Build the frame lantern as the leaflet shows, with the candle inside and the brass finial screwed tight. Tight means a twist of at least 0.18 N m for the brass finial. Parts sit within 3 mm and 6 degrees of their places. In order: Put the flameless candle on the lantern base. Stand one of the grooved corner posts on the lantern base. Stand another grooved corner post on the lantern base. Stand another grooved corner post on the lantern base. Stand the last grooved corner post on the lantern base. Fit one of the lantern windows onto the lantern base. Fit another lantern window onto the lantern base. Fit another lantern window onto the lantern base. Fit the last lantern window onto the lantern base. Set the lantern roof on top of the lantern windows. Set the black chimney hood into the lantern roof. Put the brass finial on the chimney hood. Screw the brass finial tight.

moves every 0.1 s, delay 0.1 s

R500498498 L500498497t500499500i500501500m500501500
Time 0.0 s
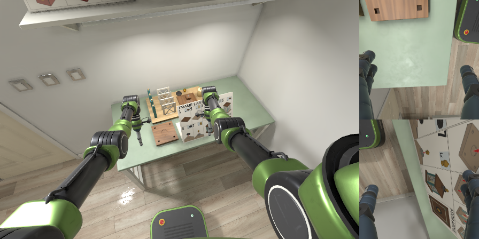C554 R541705390500600500482500598126t500425646i512574647m488574647e545619325 L434705371500600500519500402126t500575645i512426647m488426647e437616307 E490555

R500503498505498501500 L496503494501496500500t500491500i500509500m500509500
R500507497514496503500 L490511489503491501500t500488500i500512500m500512500
R498505493521495505500 L483519482506485501500t500489500i500511500m500511500
R493492490526494506500 L477521474508481502500t500489500i500511500m500511500
R489479487528495507500 L474520468510478502500t500489500i500511500m500511500
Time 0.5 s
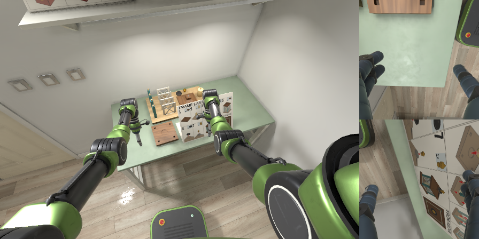C554 R541707389496599514478486597126t500425646i512574647m488574647e545628316 L431709368499600503528503404106t500562646i512439647m488439647e435621302 E490555

R484470486528495507500 L472519463511476502500t500489500i500511500m500511500
R478457482528495507500 L467517453512472503500t500489500i500511500m500511500
R471444478527495507500 L460515441511468504500t500489500i500511500m500511500
R466435473526496508500 L456510431509466505500t500497500i500502500m500502500
R464430471526496509500 L455505425506466504500t500486498i500511499m500511499
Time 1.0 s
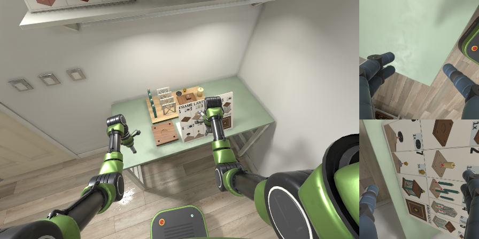C554 R533692385485586548475450583126t500425646i512574647m488574647e547645289 L419716352491598516560518422072t500545646i512456647m488456647e433641277 E490555

R463429469527495509500 L455501423503467503500t500499500i500501500m500501500
R463429470528495510500 L456499423501468502500t500486498i500512499m500512499
R463430469529495511500 L456497423500468502500t500502500i500499500m500499500
R462431470530495512500 L456496424499469502500i500499500m500499500
R462432470532495512500 L456496424499469502500
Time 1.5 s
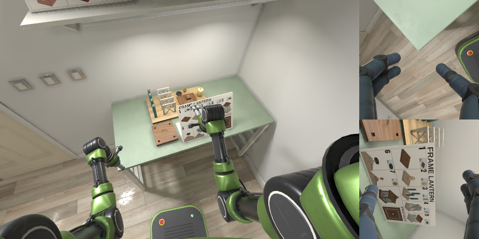C554 R519664374472561574479421557126t500425646i512574647m488574647e548651268 L401716322481597513587523457057t500537645i512463646m488463646e435651249 E490555

R462432470532495513500 L456496424499469502500
R464435471531495513500 L455496424499468502500
R467439473529495512500 L455496424499468502500
R473451478524496510500 L455496424499468502500
R480463484518496508500 L455496425499468502500
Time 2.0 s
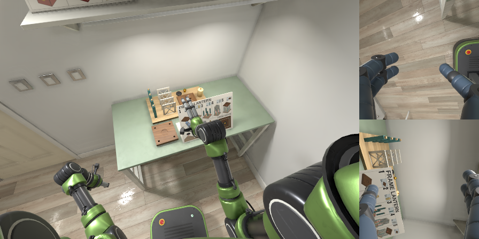C554 R504638364460522589491402520126t500425646i512574647m488574647e553651249 L383715293476597503597524497063t500541645i512460647m488460647e443652235 E490555

R488478490511498505500 L455496424499469502500
R494488495506499503500 L454496425498469502500
L454496424498469502500
L454496424498468502500
L453495424498468501500
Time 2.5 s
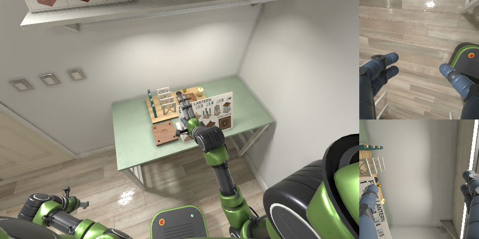C554 R500630361457508590497400507126t500425646i512574647m488574647e556651244 L365713263475597492589526537063t500541645i512460647m488460647e446652234 E490555

L453495424498468501500
L455495426498470500500
L458495431498472500500
L465495443498477500500
L473496457499483500500
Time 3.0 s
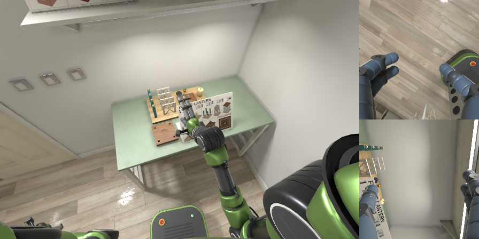C554 R500630361457507590497400507126t500425646i512574647m488574647e556651244 L349712234481596481567527569063t500541645i512460647m488460647e435651235 E490555

L484497474499490500500
hold
R502500499
hold
hold
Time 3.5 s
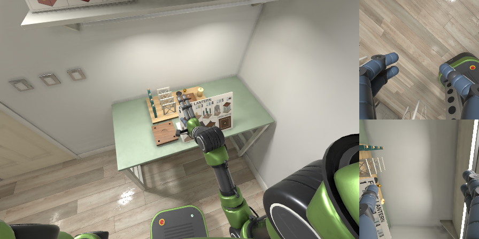C554 R500630361457508590497400507126t500425646i512574647m488574647e556651244 L343711226484596478558527577063t500541645i512460647m488460647e428651234 E490555

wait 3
L501499499
R502499499
hold
hold
B501499500
B505496498
B510490496
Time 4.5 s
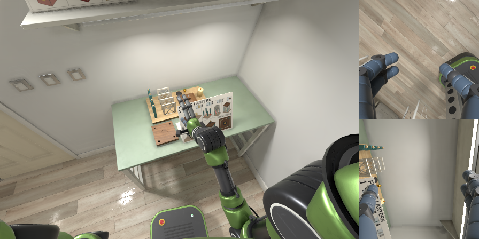C554 R500630361457507590497400507126t500425646i512574647m488574647e556651244 L343711226484596478558527577063t500541645i512460647m488460647e428651234 E490555

L502498501 B515485494
B520480492
B525475490
B530470488
B534465486
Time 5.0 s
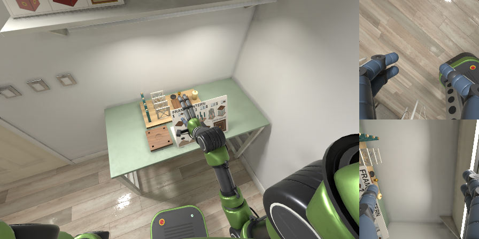C554 R501630361457507590497400507126t500425646i512574647m488574647e556651243 L344711226484596478558527577063t500541645i512460647m488460647e428651232 E490555

B537462484
B541458483
B544455482
B547452481
B549450480
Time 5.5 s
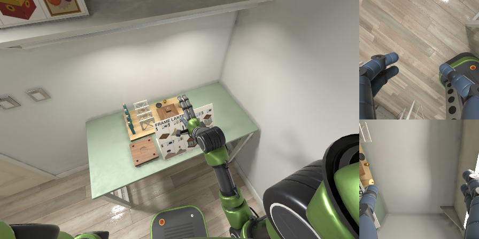C554 R501630361457507590497400507126t500425646i512574647m488574647e555651242 L344711226484596478558527577063t500541645i512460647m488460647e427651231 E490555

R502500500 B551448479
B552446478
B553446478
B553446478
B552447478
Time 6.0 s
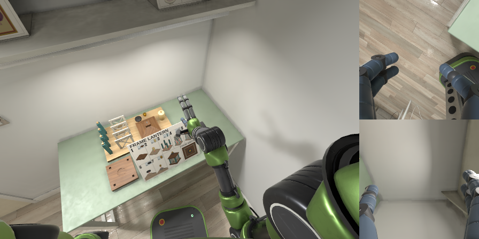C554 R500630360457508590497400507126t500425646i512574647m488574647e554651241 L343711225484596478558527577063t500541645i512460647m488460647e426651230 E490555

B551447479
B550449479
B548450480
B546453481
B543456483
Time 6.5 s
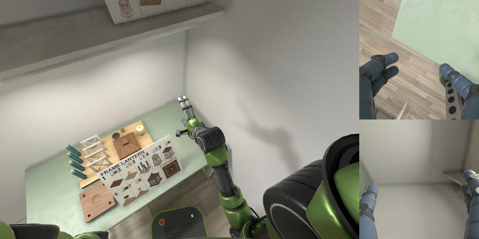C554 R500630360457508590497400507126t500425646i512574647m488574647e554651241 L343711225484596478558527577063t500541645i512460647m488460647e426651230 E490555

B540460484
B536463485
B532467486
B528472488
B523477491
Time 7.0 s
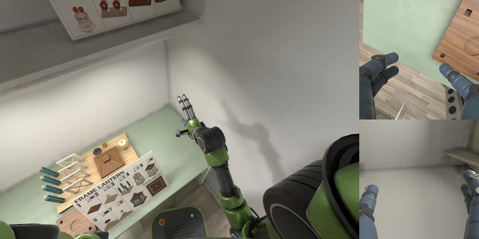C554 R500630360457508590497400507126t500425646i512574647m488574647e555651241 L343711225484596478558528577063t500541645i512460647m488460647e426651231 E490555

B518482493
B513487495
B508493497
hold
hold
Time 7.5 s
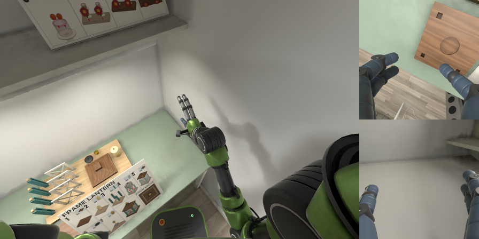C554 R500630360457508590497400507126t500425646i512574647m488574647e556651242 L343711225483596478558528577063t500541645i512460647m488460647e427651232 E490555

hold
hold
hold
hold
hold
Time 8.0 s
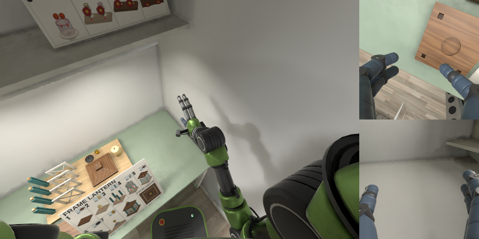C554 R500630361457507590497400507126t500425646i512574647m488574647e557651244 L343711226484596478558527577063t500541645i512460647m488460647e428651234 E490555

hold
hold
hold
R501503499e500503500 L501503499e500503500
R501511499e500511500 L501510500e500511500
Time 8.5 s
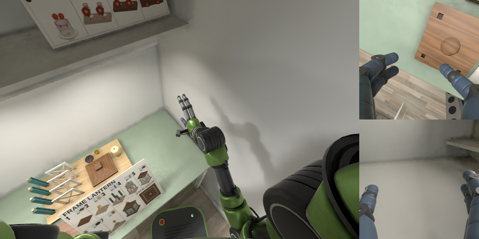C554 R500630360457507590497400507126t500425646i512574647m488574647e556651244 L343711225484596478558527577063t500541645i512460647m488460647e428651234 E490555

R502520500e500520500 L501519500e500520500
R502526499e500526500 L501526500e500526500
R501527499e500529501 L501527499e500529500
R501522499e500524501 L501521499e500524500
L501512499
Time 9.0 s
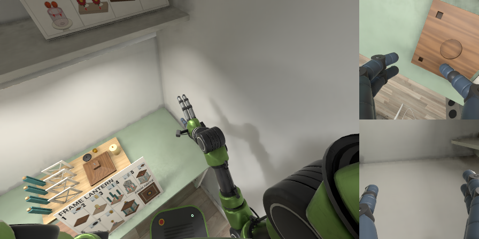C554 R500630360457508590497400507126t500425646i512574647m488574647e556650244 L343711225484596478558527577063t500541645i512460647m488460647e428649234 E490555

hold
hold
hold
hold
E501503
E504517
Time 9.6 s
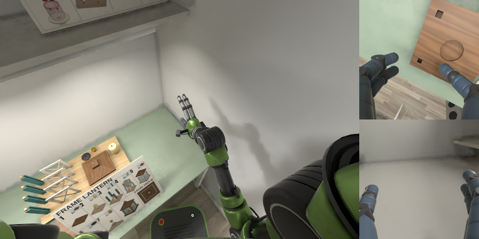C554 R500630360457507590497400507126t500425646i512574647m488574647e556651244 L343711225484596478558527577063t500541645i512460647m488460647e428651234 E490555

E507533
E509540
E507531
hold
hold
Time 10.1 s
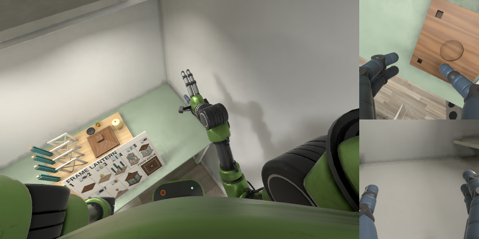C562 R504628363460508591497400507126t500425646i512574647m488574647e557649245 L343709233483596479561527575063t500541645i512460647m488460647e428648239 E492563

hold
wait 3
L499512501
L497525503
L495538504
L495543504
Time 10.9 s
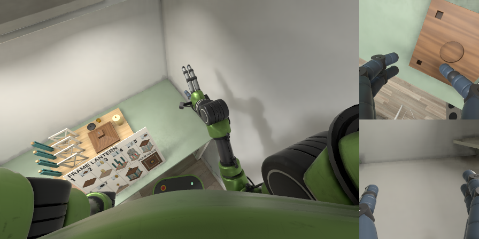C563 R505628364460508591497400507126t500425646i512574647m488574647e557648245 L343711235483596479561527575063t500541645i512460647m488460647e427648240 E492564

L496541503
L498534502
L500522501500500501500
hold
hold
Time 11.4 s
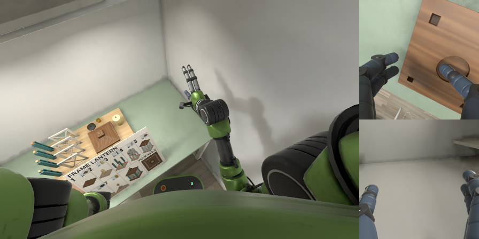C563 R505628364460508591497400507126t500425646i512574647m488574647e557648245 L341726236483596479561527575063t500541645i512460647m488460647e423647240 E492564

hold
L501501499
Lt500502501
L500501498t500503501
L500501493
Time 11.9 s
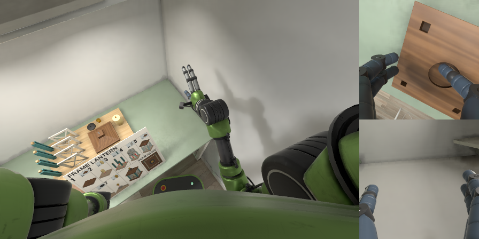C563 R505628364460507591497400507126t500425646i512574647m488574647e556648245 L341727236483596479561527575062t500539645i512460647m488460647e423647240 E492564

L498501489t500503501
L493501488t500503501
L488501489
L483501491
L481502493t500499500
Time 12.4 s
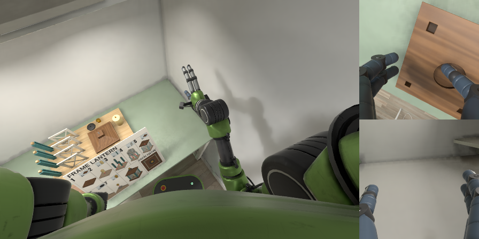C563 R504628364460507591497400507126t500425646i512574647m488574647e556648245 L338726233483596479561527575067t500544646i512460647m488460647e421647239 E492564

L479502495t500497500
L478502496t500494500
L484502497t500493500
Lt500493500
Lt500493500
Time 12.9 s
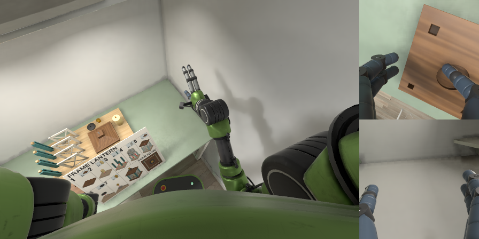C563 R505628364460508591497400507126t500425646i512574647m488574647e556648245 L332727232484597480561526574067t500545645i512460647m488460647e413645238 E492564

Lt500493500
L498501498t500493500
R500499499
Lt500493500
Lt500493500
L498500498
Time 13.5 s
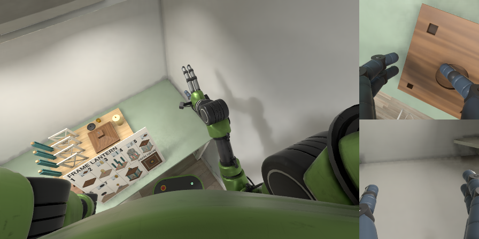C563 R504628364460507591497400507126t500425646i512574647m488574647e556648245 L332727231483596479561527574064t500542645i512460647m488460647e412645238 E492564

L499499498
L499497498
L499488499
L500478501t500496500
L505469512500498499500t500498500
L513464526501496498500t500502500
